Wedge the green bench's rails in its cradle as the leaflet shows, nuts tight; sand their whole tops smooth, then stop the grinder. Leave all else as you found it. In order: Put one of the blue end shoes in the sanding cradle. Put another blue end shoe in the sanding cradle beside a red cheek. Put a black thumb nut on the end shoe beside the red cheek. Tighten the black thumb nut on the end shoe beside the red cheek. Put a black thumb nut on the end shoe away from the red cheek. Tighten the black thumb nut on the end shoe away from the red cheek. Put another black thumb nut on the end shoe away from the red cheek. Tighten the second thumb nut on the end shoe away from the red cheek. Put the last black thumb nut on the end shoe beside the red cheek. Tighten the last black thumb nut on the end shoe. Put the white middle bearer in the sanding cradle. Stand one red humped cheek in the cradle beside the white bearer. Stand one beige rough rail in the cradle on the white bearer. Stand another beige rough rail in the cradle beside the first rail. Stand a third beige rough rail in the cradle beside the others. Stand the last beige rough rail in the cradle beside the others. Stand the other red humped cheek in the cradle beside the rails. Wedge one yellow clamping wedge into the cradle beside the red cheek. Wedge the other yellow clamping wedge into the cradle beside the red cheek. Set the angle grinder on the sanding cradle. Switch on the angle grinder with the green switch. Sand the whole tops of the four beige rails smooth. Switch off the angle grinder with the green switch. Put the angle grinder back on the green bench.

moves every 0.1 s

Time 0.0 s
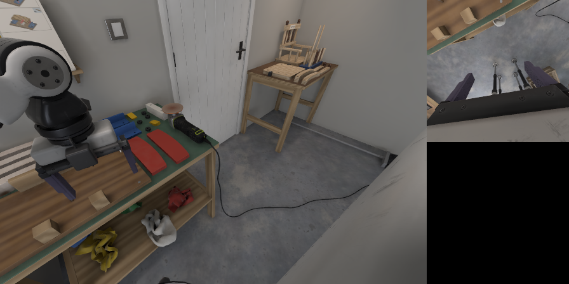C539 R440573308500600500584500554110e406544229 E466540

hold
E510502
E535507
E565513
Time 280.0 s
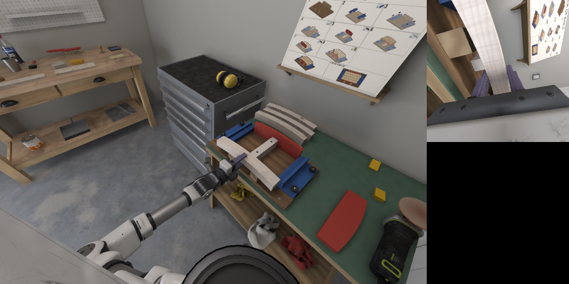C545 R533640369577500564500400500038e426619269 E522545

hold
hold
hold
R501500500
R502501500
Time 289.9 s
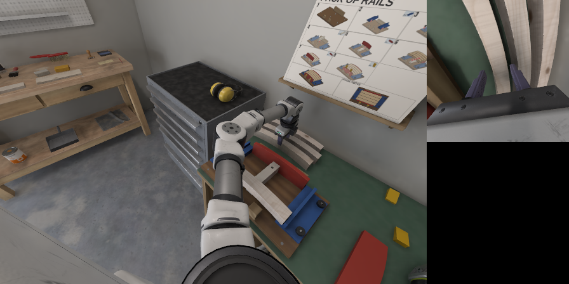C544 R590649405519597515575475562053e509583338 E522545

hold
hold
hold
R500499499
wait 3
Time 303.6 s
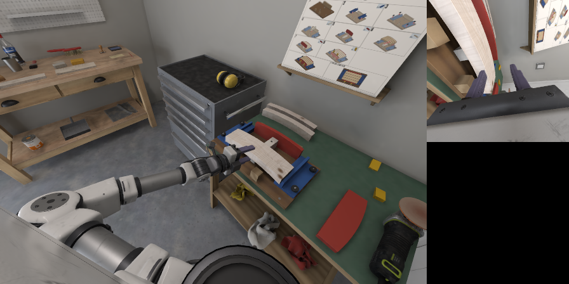C545 R538626364586520547516402511053e422579285 E522545

R520488496488507511500
R520489498488503512500
R519490501489499513500
R518491505491495514500
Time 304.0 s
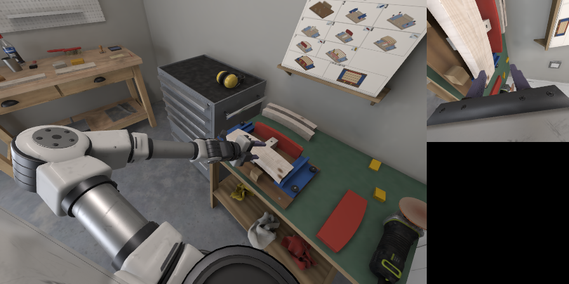C545 R547621363583542537534410527053e434550298 E522545

R517494508493493514500
R515497511495492514500e515495516
R513499514497491515500
R511502516498490514500e514511521
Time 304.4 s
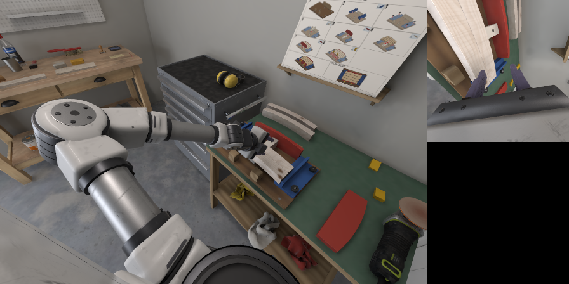C545 R553619367569560540547420537053e442546305 E522545

R511505520499491512500e515518524
R514510529500495507500e518524527
R516514536500498503500e521521527
R510511525e515512517
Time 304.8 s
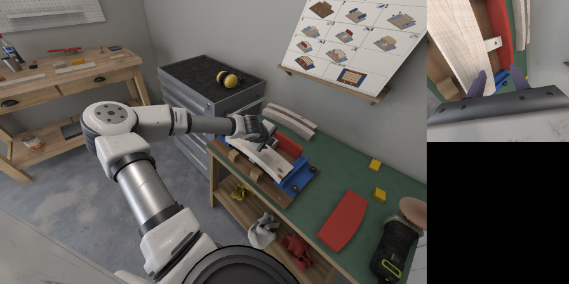C545 R560623379555570546554428544053e450554316 E522545

hold
R500499500
hold
B501500500
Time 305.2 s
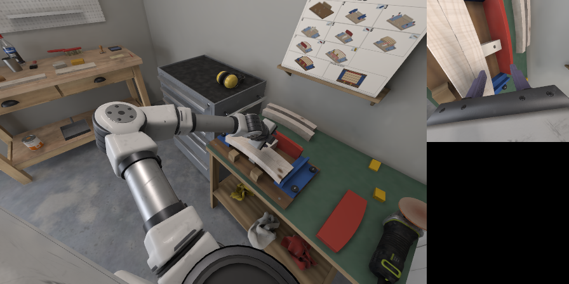C544 R561624381555570546554428544053e451555317 E522545

B509501500
B522504500
R500502502 B536506500
B548508500
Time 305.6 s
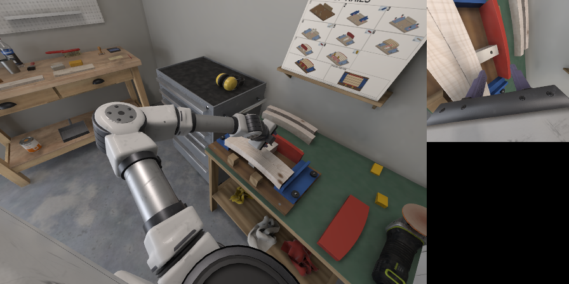C544 R561624382555569546554428544053e451555318 E522545

B555509500
B556510500
B552509501
B544507501
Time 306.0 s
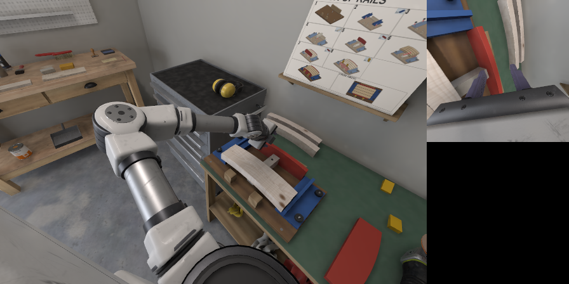C545 R561625381555570546554428544053e451555317 E522545

B532505500
B517503500
hold
hold
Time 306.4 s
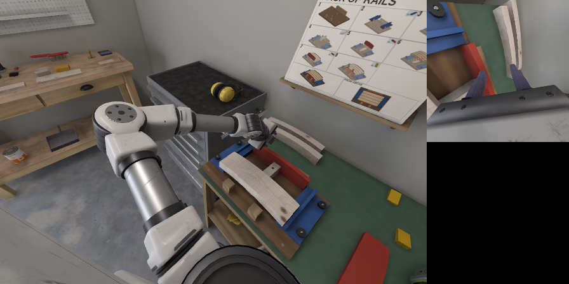C545 R561625381555570546554428544053e451555317 E522545

hold
hold
hold
hold
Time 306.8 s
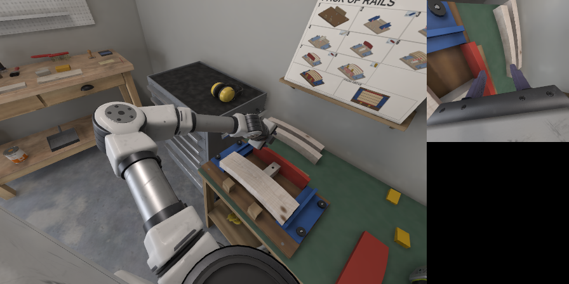C545 R561624381555570546554428544053e451555317 E522545

hold
R503488502
R508479506499500502500e506491502
R519492514496500504500e520505516
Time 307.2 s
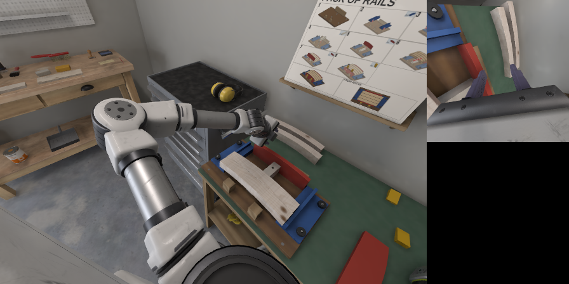C545 R563620383555570546555429544053e452553318 E522545

R529513521494500506500e537513528
R534524525494500507500e546512530
R534524525494500508500e549515528
R533523524494500508500e549517524
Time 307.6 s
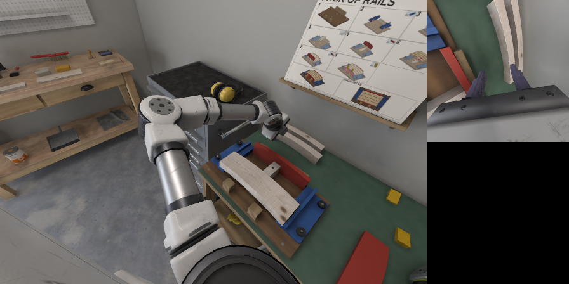C545 R576627392547579538561439550053e470559329 E522545

R533524525494500507500
R533524526494499507500
R533524526494499508500
R534523525494500508500
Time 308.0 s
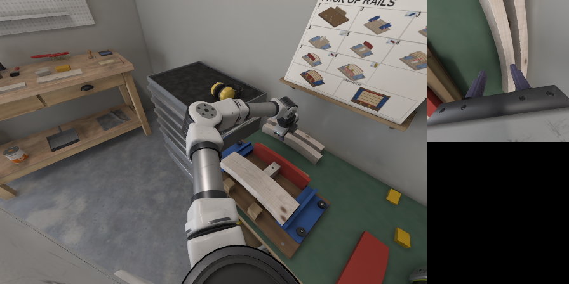C545 R589636402539586531567450555053e494568337 E522545

R533523524494500507500
R527524521496499506500
R519523516498499504500
R509514509
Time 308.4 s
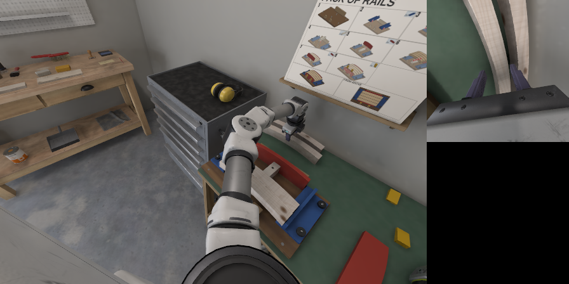C545 R603648411530592524571462559053e520579337 E522545

R502505503500500501500
hold
hold
R503510503
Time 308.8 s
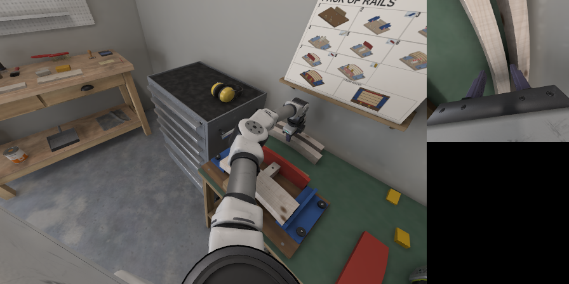C544 R604649412529593523571463559053e522580336 E522545

R506520506
R507522505
R504516504
R498508500501500499500
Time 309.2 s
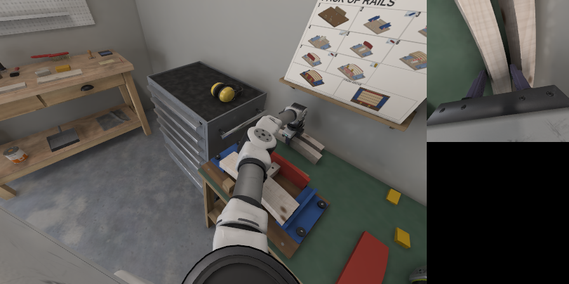C545 R606657414529593523571463559053e529586334 E522545

R493503494
R488500490500500500500
R484501487499500501500
R478501482495500506500
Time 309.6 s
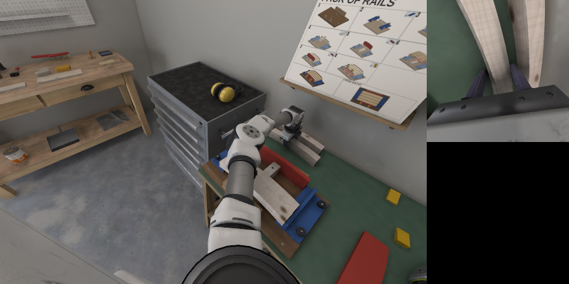C545 R602658411530592524571462559054e519584337 E522545

R473501478491500511500
R472501477489500513500
R473500478489500513500
R476499480490500511500
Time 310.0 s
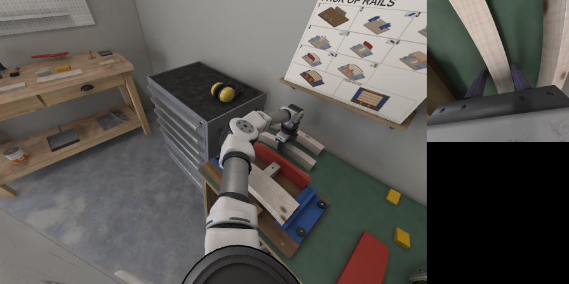C545 R590658401513599511576483563053e516580337 E522545

R480500483491500510500
R485500487493500508500
R489500490496501505500
R493499495498500503500
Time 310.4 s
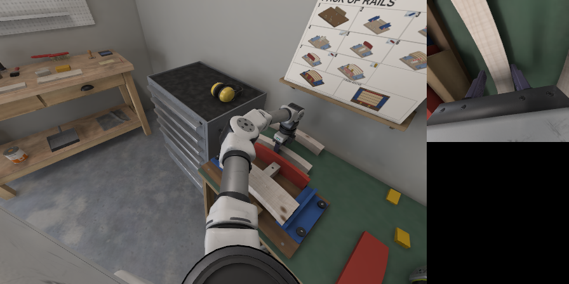C545 R583658396502600501577498563053e515578337 E522545

hold
hold
R501500500500501500460
R501500500500501500460
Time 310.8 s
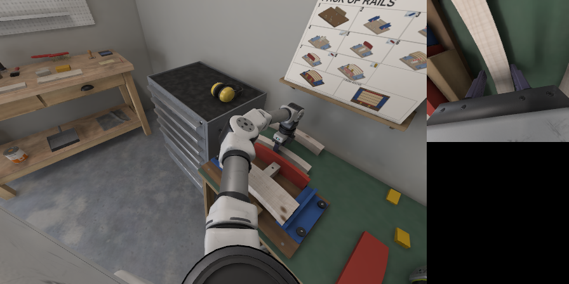C545 R583658395501600500577499563053e516578337 E522545

R500500500500500500460
hold
R500501500500500500460
R500501500500500500490
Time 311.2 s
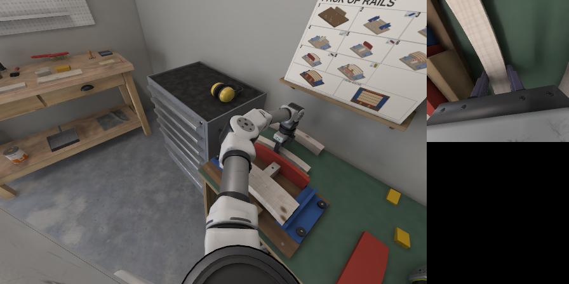C544 R583658395501600500577499563038e516578337 E522545

R500501500500500500490
R500501500500500500490
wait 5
R500487500501500499500
R501473500502500497500
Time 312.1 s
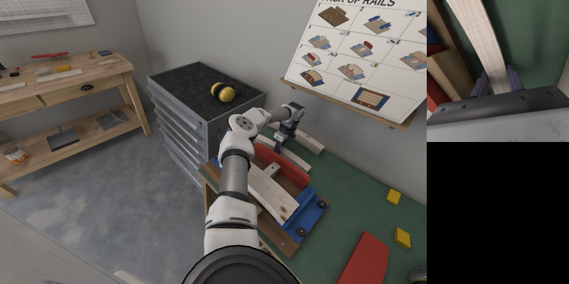C545 R583654395502600501577498564038e515577337 E522545

R502463502506500493500
R502462502509500489500
R502463502510500487500
R501464501510500487500
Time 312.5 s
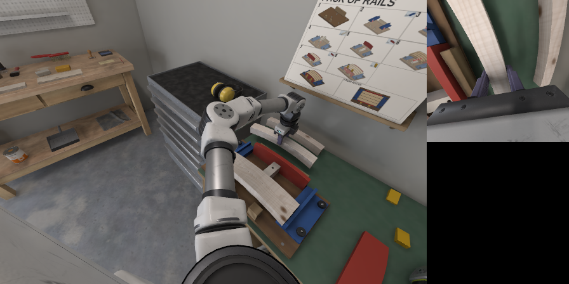C545 R584641396515598512576480562038e501567337 E522545

R498466498511500487500
R494467494511500487500
R490471489511500487500
R486477485510500487500
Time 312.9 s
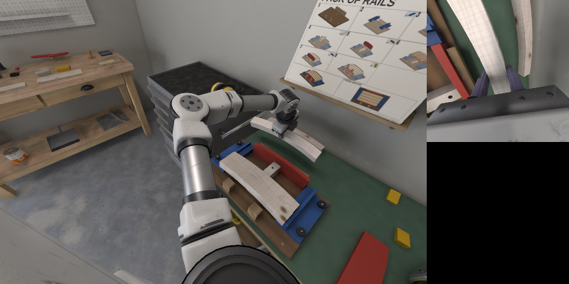C545 R580626393536588530568453556038e483559334 E522545

R483484481510500487500
R480489479511500487500e454490479
R480494478511500487500
R481496479509501488500
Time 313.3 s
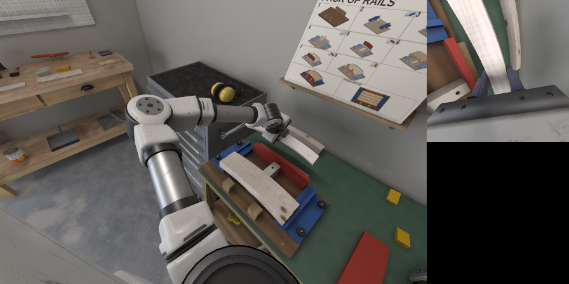C545 R572622384552574543557433547038e463556325 E522545

R489498486505501493500
hold
hold
hold
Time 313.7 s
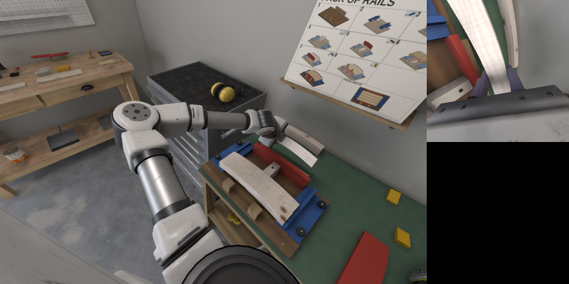C545 R570622381555571545555429545038e457557322 E522545

R499498500501500499500 B499500500
B491499500
B478496500
B463494499
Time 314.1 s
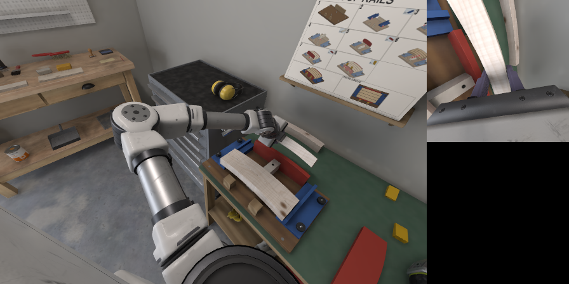C545 R570622381555570545554429545038e457558323 E522545

B452492499
B445491499
B444491499
B447492499
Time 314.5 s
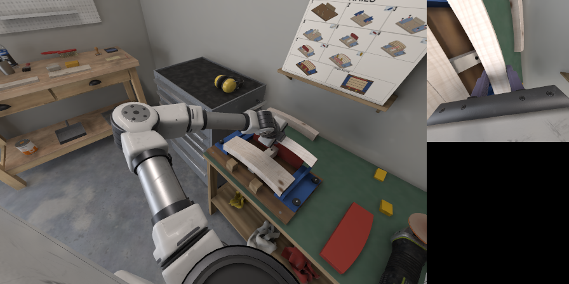C544 R570622382555570545554429544038e457558325 E522545

B456493499
B468495500
B483497500
hold
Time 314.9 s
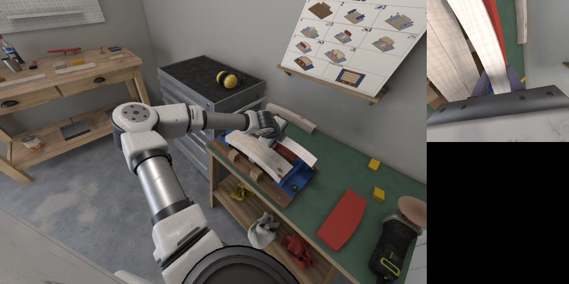C544 R570621382555570545554428544038e456558323 E522545

hold
hold
R500499499500500500500
hold
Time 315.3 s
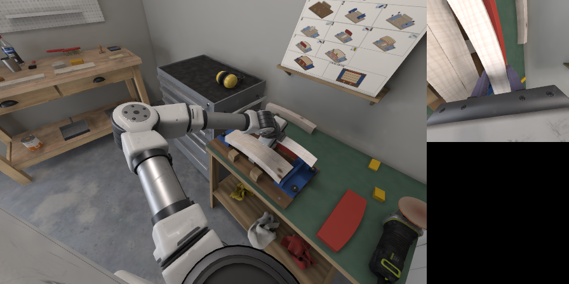C544 R570622382555570545554429545038e456558322 E522545

hold
hold
R498482498501500498500
R494465495503500496500
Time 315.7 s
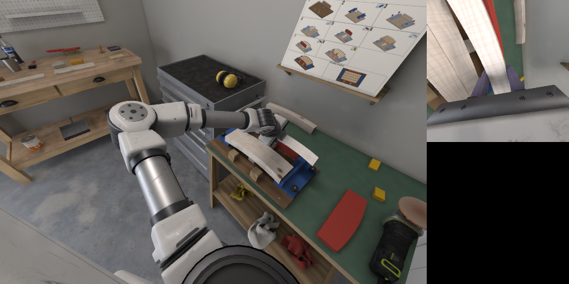C545 R569617381556569546553427544038e456557321 E522545

R483462488507500492500
R471472482510500488500
R462492482512500486500
R459510484512500486500
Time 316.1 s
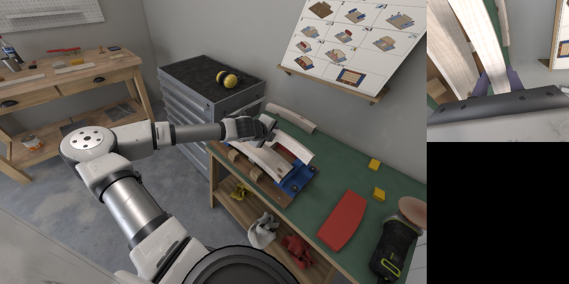C545 R556610374566551555539414532038e438563308 E522545

R460522486512500486500
R461526487511500486500
R463528488511500486500e479577437
R464530490512500486500e489570436
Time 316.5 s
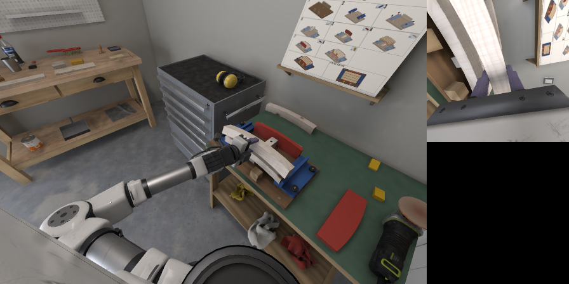C545 R539621369575525562520403516038e423596283 E522545

R471534494512500486500e500558447
R480537498511500486500
R493537502509500489500
R502534504506500493500e513528499
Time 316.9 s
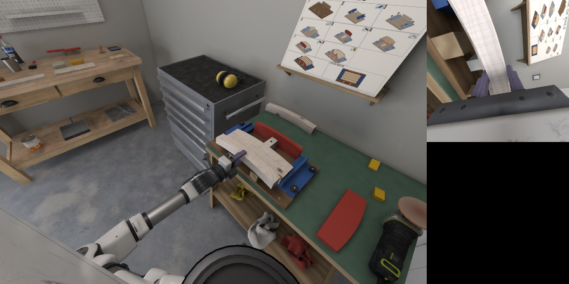C545 R532636369577504564503400502038e425617267 E522545

R505520503503500496500e509516503
hold
hold
hold
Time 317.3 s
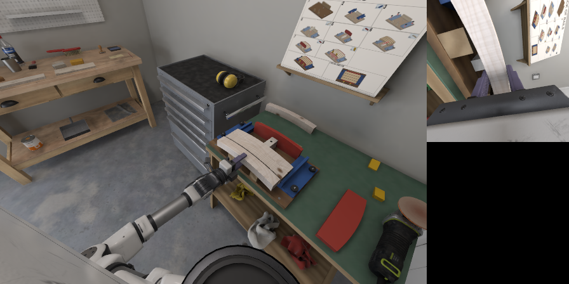C545 R533641370577500564500400500038e427621268 E522545

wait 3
R500498501
hold
R500499500
hold
hold
R501500500
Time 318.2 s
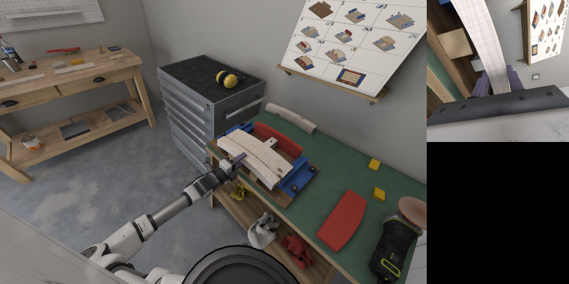C545 R533641370577500564500400500038e427621268 E522545

R502501501501499500500
R503502502502499500500
R504501502e503504503
R505500502e502501505
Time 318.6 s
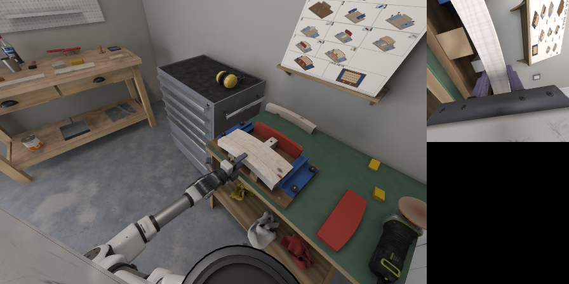C545 R534641371576499565500400498038e429623268 E522545

R504500503
R503499504
R504499504
R505499504
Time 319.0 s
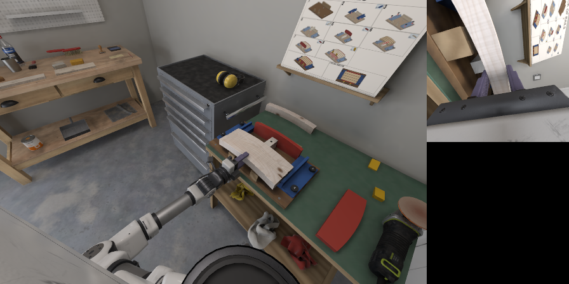C545 R536642372577499564500400499038e430624270 E522545

R505499503
R505499503
R505499503
R505499504
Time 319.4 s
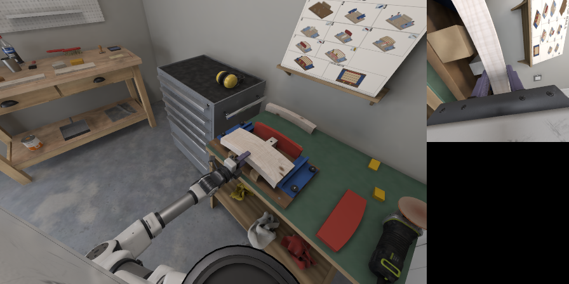C545 R538642373576499565500400498038e431626271 E522545

R505499504
R504499504
R504499503
R505499503
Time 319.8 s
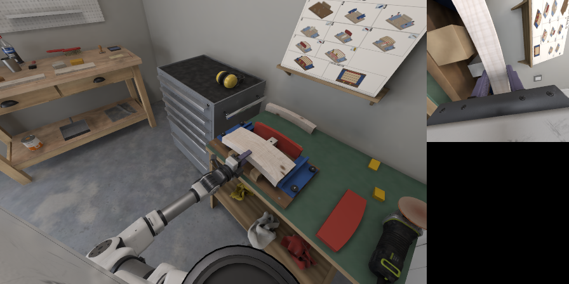C545 R539642375577499564500400499038e432626273 E522545

R505499504
R505499504
R505499504
R505499503
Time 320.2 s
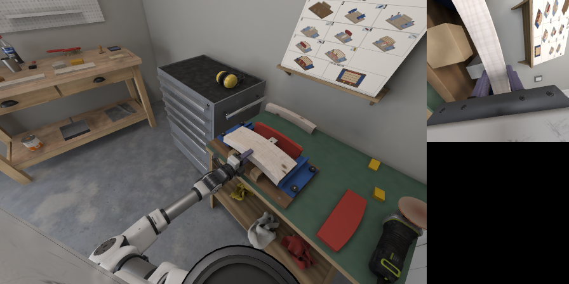C545 R541642376576499565500400499038e434628274 E522545

R504499503
R504499504
R504499504
R504501503
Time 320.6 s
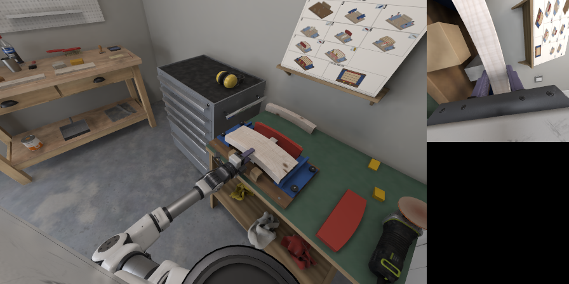C545 R543641378576499564500400499038e435629276 E522545

R503502502
R502502501
hold
hold
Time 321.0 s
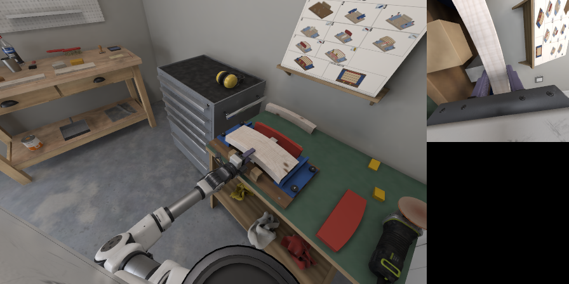C545 R544642378576499565500400499038e436630276 E522545

hold
R500500500500500501515
hold
R500500500501500500500
hold
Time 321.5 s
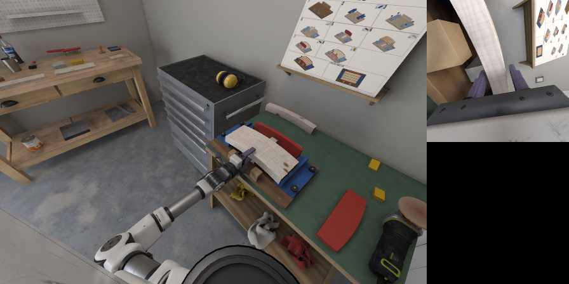C545 R544642378576499565500400499053e436630277 E522545

hold
hold
R494500495499500501500
R483498485498500502500
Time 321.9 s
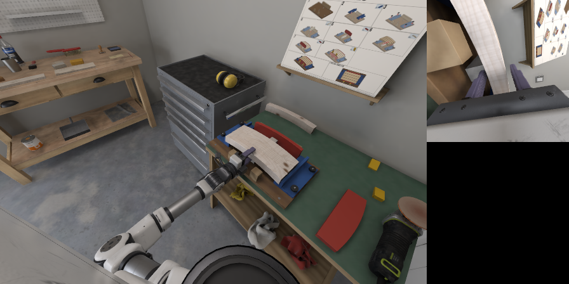C545 R544642378576499565500400498053e435629276 E522545

R477491480496500505500
R480480480492500509500
R494472488489500512500
R512469499489500513500
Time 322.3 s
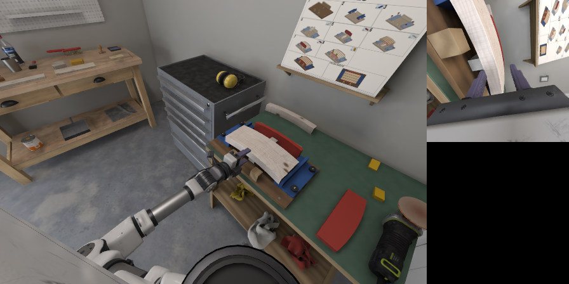C544 R536635370575516564513401509053e427618270 E522545

R525470508489500513500
R530471512488500513500e511476555
R532474514488500514500e515463564
R533478516489500514500e522458564
